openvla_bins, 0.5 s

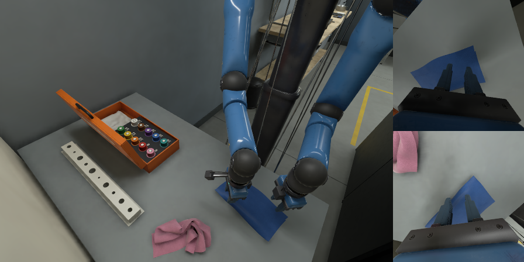R 121 228 680, -4 64 77, -9 -77 63, 32. L 285 252 664, -5 65 76, 11 76 -64, 31. Base. Camera 701, 4 -73 -69

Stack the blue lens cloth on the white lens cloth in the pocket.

143 141 127 123 90 80 87 123 112 157 120 85 82 84 128 128 128
